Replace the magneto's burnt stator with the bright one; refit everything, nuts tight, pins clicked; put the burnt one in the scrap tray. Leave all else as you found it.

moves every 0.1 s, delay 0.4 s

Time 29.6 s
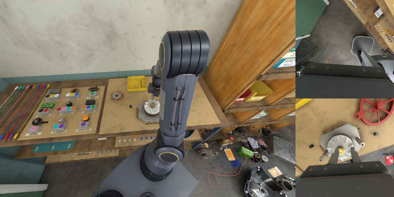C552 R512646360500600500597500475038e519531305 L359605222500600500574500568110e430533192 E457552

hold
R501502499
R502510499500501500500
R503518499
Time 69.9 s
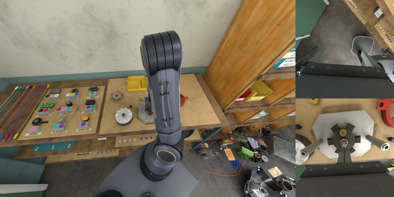C552 R510663351500600500600500509000e508536314 L359605222500600500574500568110e430533192 E457552

hold
R494505497496500494500
R490504493493500488500
R492505489501500489500
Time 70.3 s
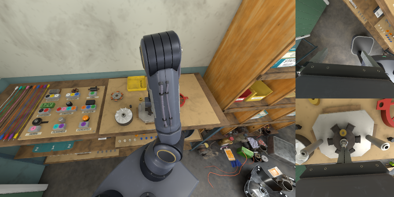C552 R510663351500600500600500509000e508536315 L359605222500600500574500568110e430533193 E457552

R500506487511499496500
R509506490515499506500
R515505495511499513500
R516505502502500517500
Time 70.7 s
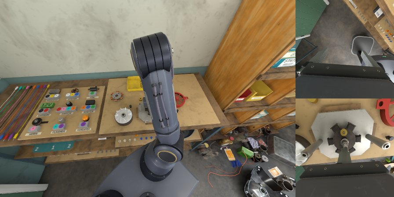C552 R508663350509600496599492509000e499537313 L359605222500600500574500568110e430533192 E457552

R514505510494500517500e561503524
R506504516488500512500e525509526
R497504515483499505500e489512527
R489504510484499495500e463513523
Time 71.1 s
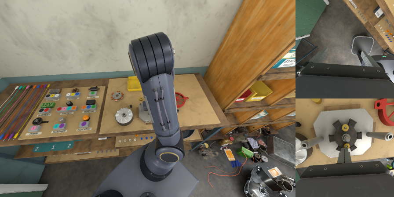C552 R511664348501599513600497510001e515533311 L359605222500600500574500568110e431533193 E457552

R486504503487499487500
R486505494496499483500
R490505488504499483500
R498505485512499488500
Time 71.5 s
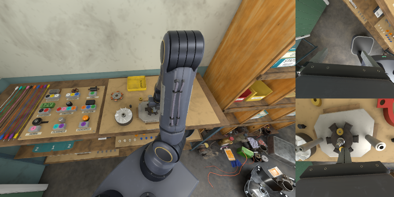C552 R511663351487599498599513509000e519536317 L359605222500600500574500568110e430533193 E457552

R506505485517499495500
R512505487515499505500
R515505494511500513500
R515505503502500517500e567495518
